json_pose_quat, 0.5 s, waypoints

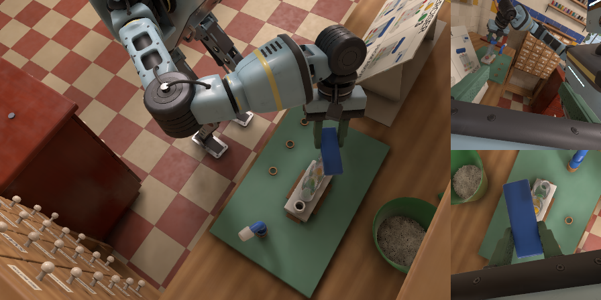R 611 -249 986, 26 -34 -90, -79 -62 1, 37. L 404 265 1111, 4 -100 -7, -98 -5 18, 110. Base. Camera 684 -596 1674, -32 27 -91, 80 59 -11
{"right": {"position": [0.611, -0.249, 0.986], "rotation": [0.099, 0.877, -0.427, 0.196], "gripper": 0.037}, "left": {"position": [0.404, 0.265, 1.111], "rotation": [0.516, 0.570, -0.458, 0.446], "gripper": 0.110}, "base": [0.000, 0.000, 0.000]}

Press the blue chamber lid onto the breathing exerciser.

{"right": {"position": [0.620, -0.266, 0.978], "rotation": [0.135, 0.781, -0.583, 0.177], "gripper": 0.027}, "left": {"position": [0.404, 0.265, 1.110]}}
